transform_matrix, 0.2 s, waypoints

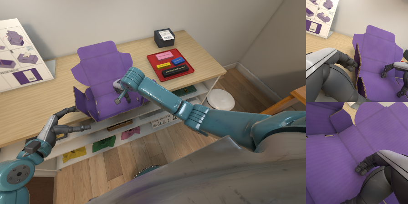R 548 -23 17, 1 0 -100, 93 36 1, 74, tips 15 2 124, 21 91 126, 4 92 125. L 448 155 98, 24 -84 -49, -96 -29 2, 92, tips 15 6 124, 21 -100 125, 4 -100 125. Base. Camera 155 -26 528, 49 -21 -84, -39 -92 0
right matrix: -0.364 0.932 0.007 0.548 0.932 0.364 0.002 -0.023 0.000 0.007 -1.000 0.017; gripper: 0.074; thumb: 0.015 0.002 0.124; index: 0.021 0.091 0.126; middle: 0.004 0.092 0.125
left matrix: 0.157 -0.957 0.244 0.448 -0.466 -0.290 -0.836 0.155 0.871 0.018 -0.491 0.098; gripper: 0.092; thumb: 0.015 0.006 0.124; index: 0.021 -0.100 0.125; middle: 0.004 -0.100 0.125
base: 0.000 0.000 0.000

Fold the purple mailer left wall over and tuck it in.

right matrix: -0.362 0.932 0.001 0.547 0.932 0.362 -0.002 -0.025 -0.002 0.001 -1.000 0.009; gripper: 0.077; thumb: 0.016 0.001 0.124; index: 0.021 0.092 0.126; middle: 0.004 0.093 0.125
left matrix: 0.082 -0.962 0.260 0.447 -0.540 -0.262 -0.800 0.147 0.838 -0.075 -0.541 0.097; gripper: 0.091; index: 0.022 -0.099 0.125; middle: 0.004 -0.099 0.125
